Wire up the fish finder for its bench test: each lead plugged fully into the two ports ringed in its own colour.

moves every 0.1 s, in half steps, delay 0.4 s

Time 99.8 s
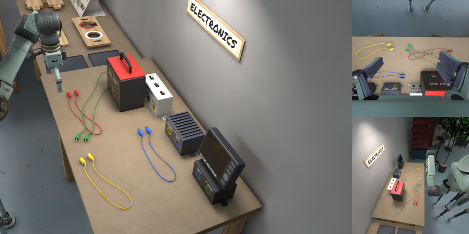C541 R406703527500600500456500590120e363686593

hold
B501502500
B505507500
B509515500
B514523500
B519530500
B522534499
B524538499
B526540499
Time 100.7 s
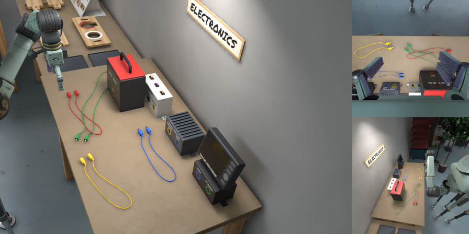C541 R407703531500600500456500590120e364686596

B527542500
B526541500
B525540500
B523537499
B520532499
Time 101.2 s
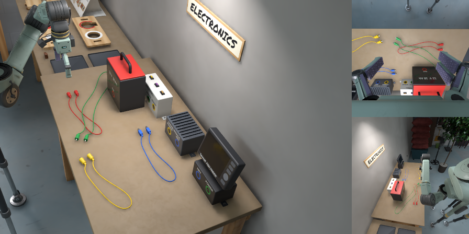C541 R409703553500600500456500590120e366686617

B516526500
B512519500
B507511500
hold
hold
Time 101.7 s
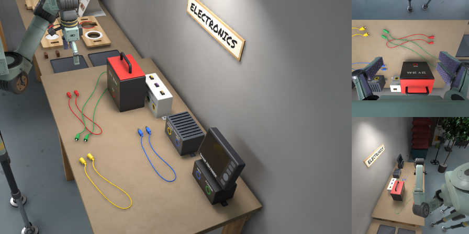C541 R412703576500600500456500590120e369686640

hold
hold
hold
R501510528498490506460e481506513
R503522560495480512460e459514526
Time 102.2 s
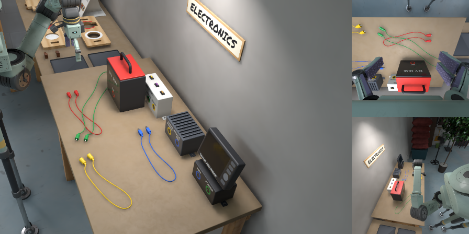C541 R412703580500600500456500590120e369686646

R506534596493470518460e438520537
R507540612491464522460e428520537
R507542618489460522460e429518531
R508544623487458521460e433518525
R514542621485458521460e449518518
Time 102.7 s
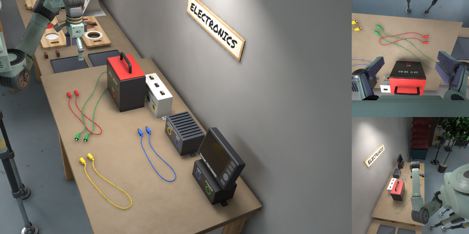C541 R413706588495600497448499586114e366687649

R521544617483456521460e467516513
R533548614483456519460e489518512
R545550608481454517460e511520513
R562550597479454517460e537526512
R576554592479452517460e560532509
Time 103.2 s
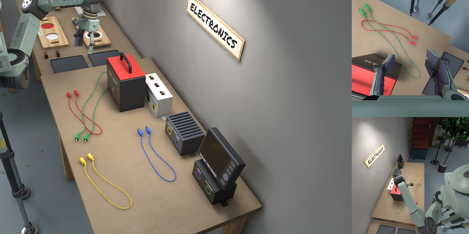C541 R415717619479596480422496562070e349693656

R590554578479454515462e578536504
R599552565477456513500e590538496
R608552551478458509500e601544491
R614556539478458509500e607550481
R617560517478462507500e607560475
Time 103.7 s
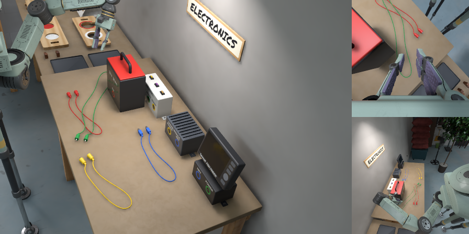C541 R429730645477585453404490527024e354699659

R616564497478464505500e599566473
R603566473480470503500
R588560454482476501500
R575556435484484499500
R562552425488488497500
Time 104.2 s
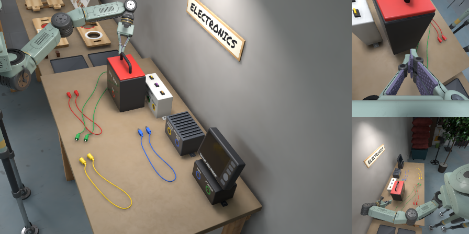C541 R456744656491571430402483495000e380712656

R545542426490494498500
R533532437492496498500
R520516461
hold
hold
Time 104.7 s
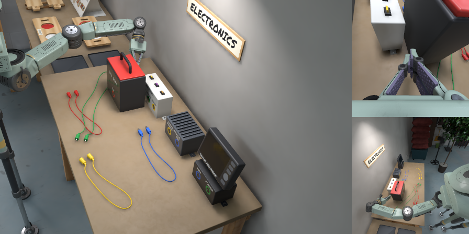C541 R475760643503560420404480482000e391725654

hold
hold
hold
hold
R500500498
hold
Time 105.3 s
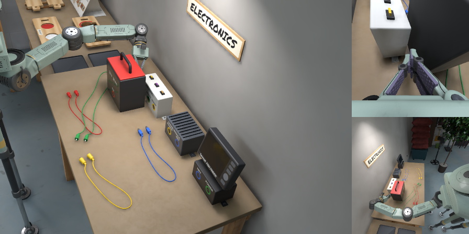C541 R478763636504558419404480481000e391728654

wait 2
R503514486
R503530472
R504540464500500502500
R502536466
R495524472e490498508
R485512479500502500500
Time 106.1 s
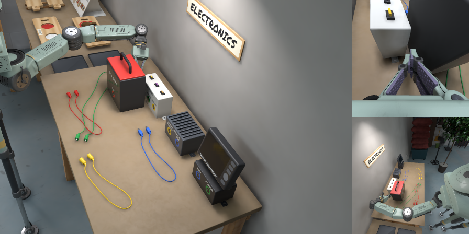C541 R478763635504558419404480481000e391728654

R481502487
R480500489500502502500
R475500487
R471498483498506504500
R467498480498508506500
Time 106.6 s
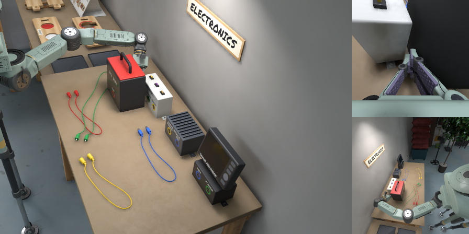C541 R477771627503558419404479482000e388730656

R465498478
R465498476
R465498474
R465498472496512504500
R465498470
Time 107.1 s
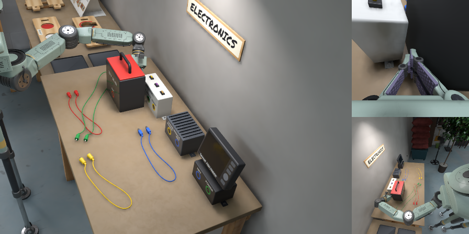C541 R476771627505559419404480480000e384729658

R463496468498512504500
R464496466
R464496464
R464496464
R464496462
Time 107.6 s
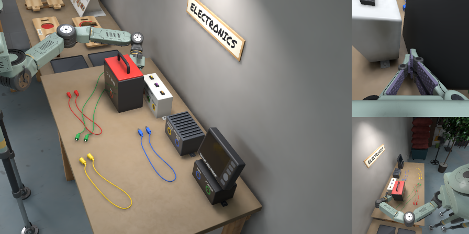C541 R474771627505558419404479479000e382728660

R464496460
R464496460498516502500
R464496458
R464496458
R462494456
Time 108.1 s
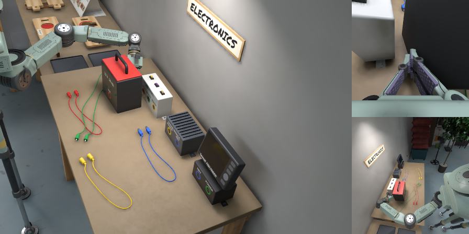C541 R471771626506558419405478478000e378728661

R462494456
R462494454
R462494454
R462494454
R460494452498518502500
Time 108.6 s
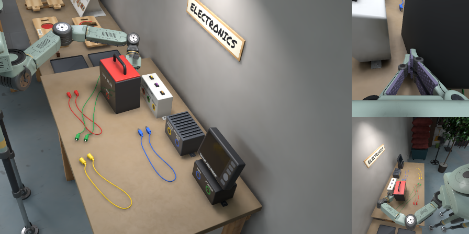C541 R469771624505558419405478478000e376727662

R460496452
R460496452
R460496452
R460496450e492492502
R460496450e496488500
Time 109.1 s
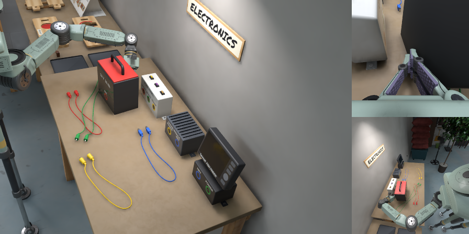C541 R467771623505558418405477478000e373727663

R460496450e498490500
R460498450e496500502
R460498450e496500502
R460498448
R496494496500500500510
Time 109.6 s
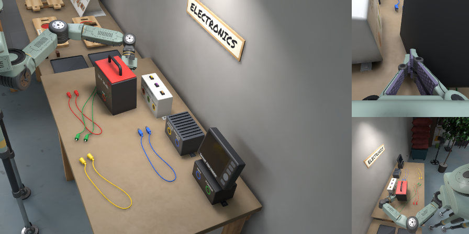C541 R464770622505557418405477478000e371725664

R496494498500500500505
hold
hold
R496500494
hold
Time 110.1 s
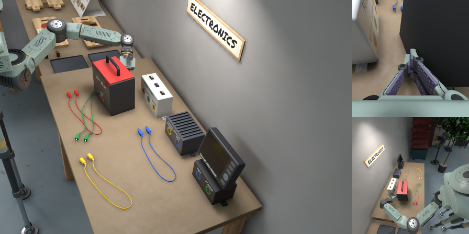C541 R462770620505557418405476477000e369725664

R498500498
R500500498
R502500500
R514504495500506498500
R531510487502512496500
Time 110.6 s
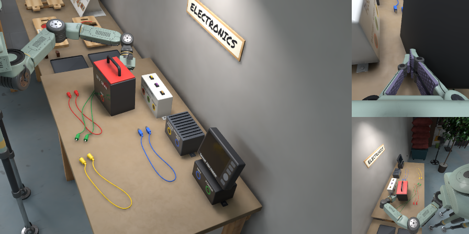C541 R462769620506557418405477477000e369725664

R537514472502512496500
R530512463
R510506464500502500500
R495502474e500494500
R485500481500502502500e488492503
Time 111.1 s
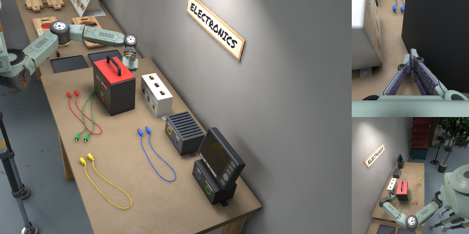C541 R466771618502558418404479482000e374727663

R480498489e486492505
R479498487e486494505
R473498485e486494505
R471498483e486498505
R467498480e488500505
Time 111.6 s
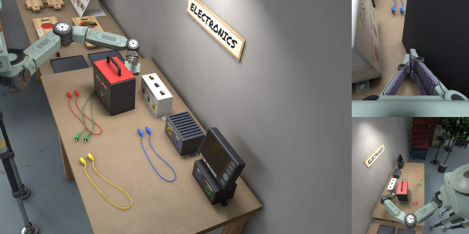C541 R468772612501558419404479483000e377727661

R463498478498512502500e490498504
R461498476
R459496476
R457496474
R455496474
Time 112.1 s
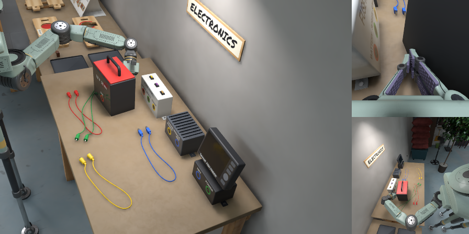C541 R467772612504558419404479479002e374726663

R455496474
R453496474
R453496472
R453494472498518502506
R453494472
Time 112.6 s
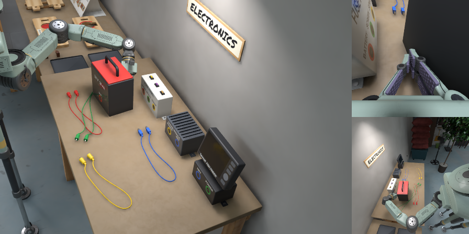C541 R465772611505558419405478478002e372725663

R451494472
R451494472
R451494472
R451494472
R449492472
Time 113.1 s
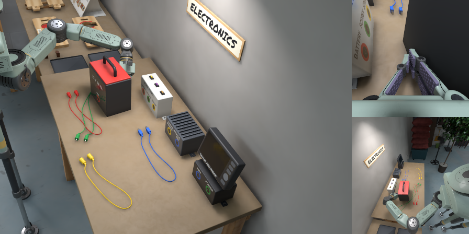C541 R463772610505558419405478478003e369724664

R449492470
R451494472
R451494472
R449494472
R449494472
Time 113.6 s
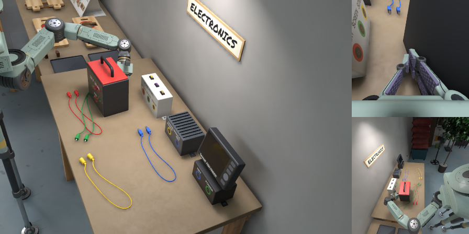C541 R460771609506558419405478478003e367724665

R449494472
R449494472
R449496470
R449494470
R449494470496518504500e498496500
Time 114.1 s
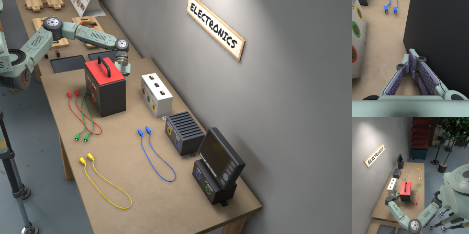C541 R457771608506558419405479478004e364723666

R449494470
R449494470
R451494472
R465494476
R483496485
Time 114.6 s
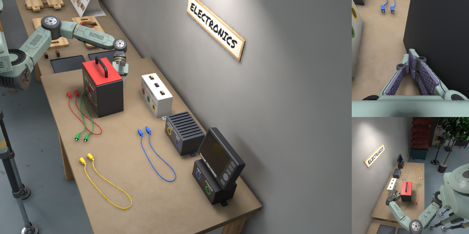C541 R454771607505558419405479479004e362722666

R502496494498512500500
R518492503
R520494505
hold
hold
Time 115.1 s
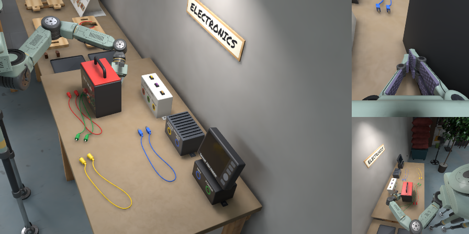C541 R453771606501558419404477483003e362722666

R500498500
hold
hold
R500500502
hold
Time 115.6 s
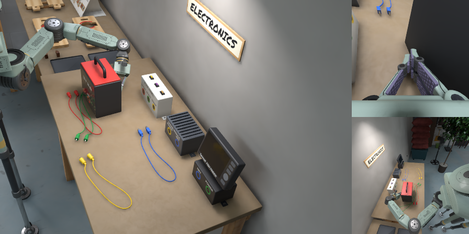C541 R455771607499558418404478485000e366724665

R502500502
hold
hold
hold
R507504482500498500500
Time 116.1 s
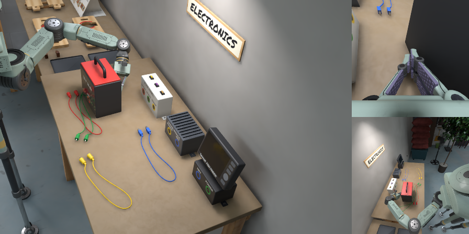C541 R455771607499558418404478485000e366724665

R516506463
R516508453e518496493
R508506456e510492494
R493504468
R483500481
R477498485
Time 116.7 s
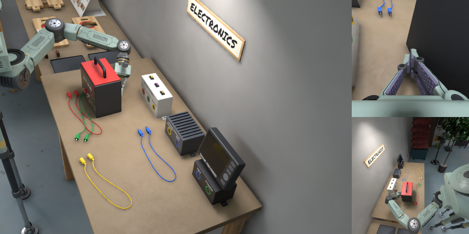C541 R457771603500557418404478484000e368725665

R471498483
R465496480
R463496478
R461496478
R461496478
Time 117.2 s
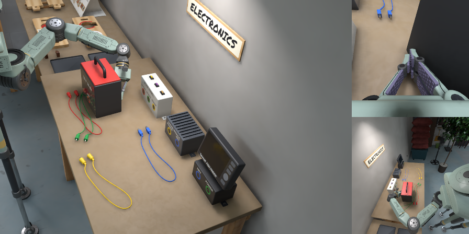C541 R458772598502558418404478482000e368723664

R459496478498512504500
R459494478
R461494480
R467492484
R488490497
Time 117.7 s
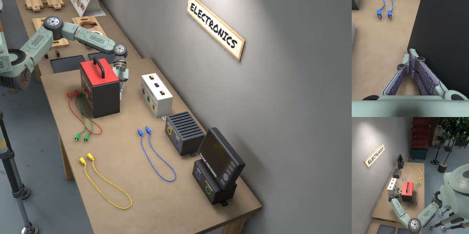C541 R456772596505558419404480480002e365722665

R511486513
R531482525498504504500e535502490
R543488532e531502489
R529494521e524500491
hold
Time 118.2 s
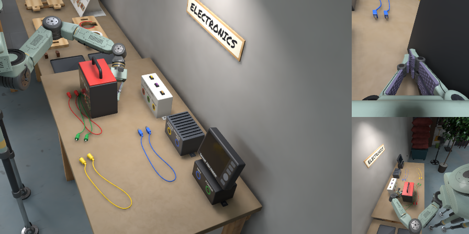C541 R454772595503558419404480482002e365722665

hold
hold
R508470508502502498500
R515434515506506494500
R521396515515516487500
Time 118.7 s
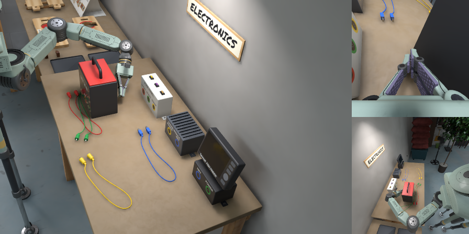C541 R460769600500558418404478484000e371723663

R522378509523528479500
R516364497532544463500e544436458
R509356484536556450500e544448458
R499356470537564436500e532462465
R490366461533566427540e513464475
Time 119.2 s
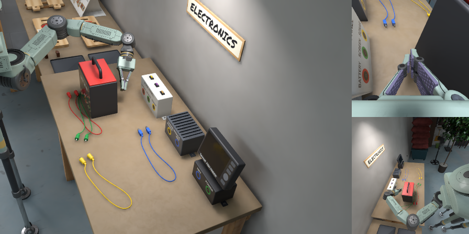C541 R463757603499562421402483488000e373717661

R465378442529566425540e490468490
R439398427527560431540e478484505
R416428416523550441540
R402450411518544449535
R390466409516540455500e473506515
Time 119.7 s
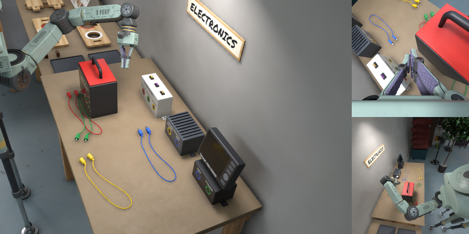C541 R464722598501583444410524535001e382704652

R388470409512538459500e491516512
R390474407508536458500
R390474407502536458500
R390474407498534460500
R392472409494534462500
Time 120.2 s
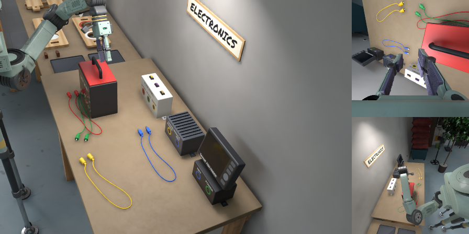C541 R443704577524587458455549575042e374701654

R409478424491528470500
R433484443491520478500
R463492468492512490500
hold
hold
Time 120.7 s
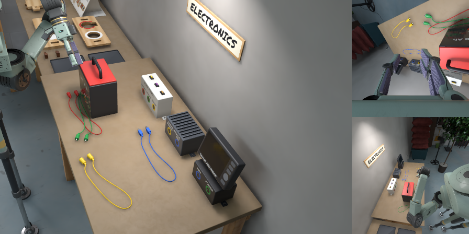C541 R416696554542576451499555584050e372702655

hold
hold
B500499500
R500500500 B500497500
B500494500
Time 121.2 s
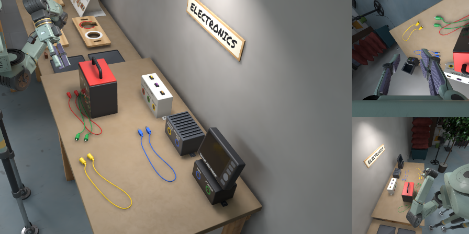C541 R407694546545569444513557581050e373702655

B500491500
B500488500
B500486500
B500483500
B500481500
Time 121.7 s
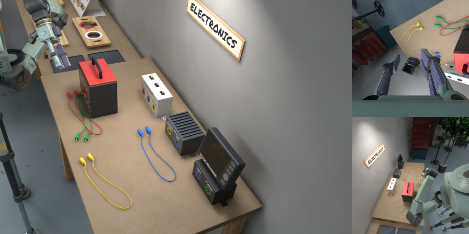C541 R407694545545569443513558581050e374703654

B501478501
B501477501
B500475500
B500472500
B500470500
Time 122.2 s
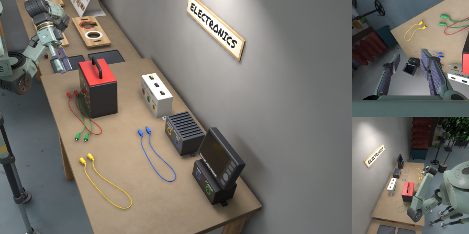C541 R411694538545569443513558581050e377703647

B500467500
B500466500
B501465500
B501462501
B500461500
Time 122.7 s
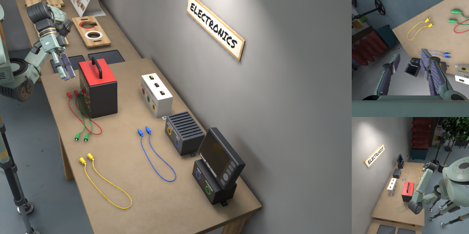C541 R417694527545569443512558581050e383703636

B500459500
B500457500
B501456501
B501456501
B501455501
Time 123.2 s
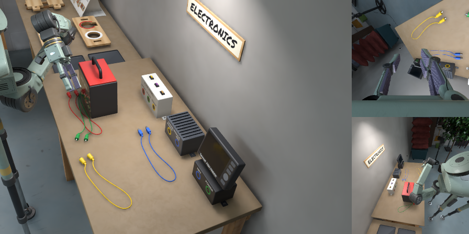C541 R425694510545569443512558581050e391703619

B500454500
B500453500
B500452500
B500451500
B500450500
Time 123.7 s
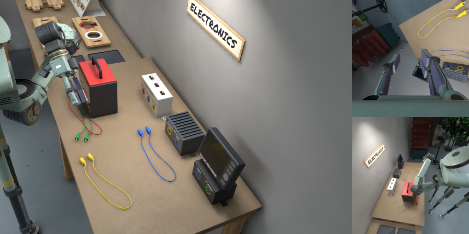C541 R435694490545569444512558581050e401703599

B501450501
B501452501
B501451501
B500452500
B500452500
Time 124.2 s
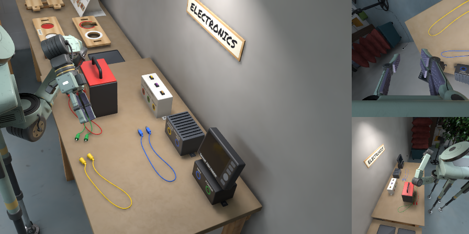C541 R446694468545569444512558581050e412703577

B500453500
B501453500
B501454500
B501453501
B500455501
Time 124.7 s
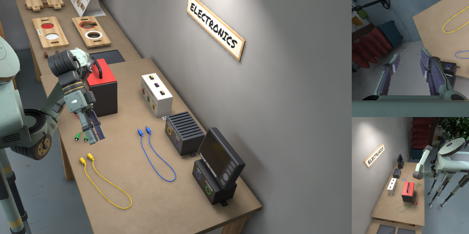C541 R458694446545569444512558581050e423703555

B500457500
B500458500
B500459500
B500460501
B501463500
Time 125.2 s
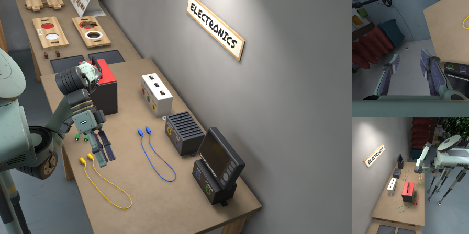C541 R469694425545569444512558581050e434703534

B501463500
B501466500
B500467501
B500470501
B500472500
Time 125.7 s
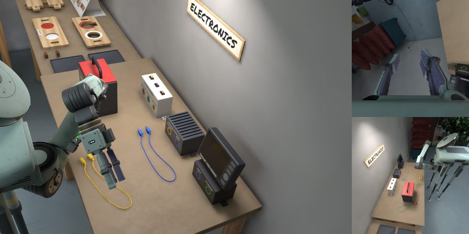C541 R478694407545569444512558581050e443702516

B500474500
R500500500 B500476500
B500479500
B500481500
B500483500
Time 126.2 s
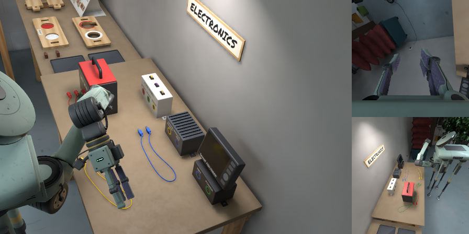C541 R485694392545569444512558581050e450702501

B500486500
B500489500
B501491500
B501494500
B500496500
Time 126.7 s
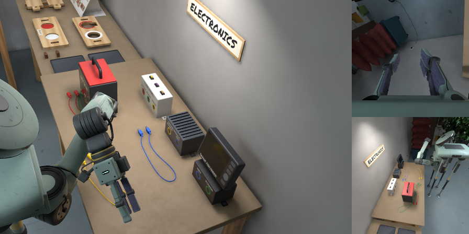C541 R490694383545569444512558581050e455702492

hold
hold
hold
hold
R493476520515510489500
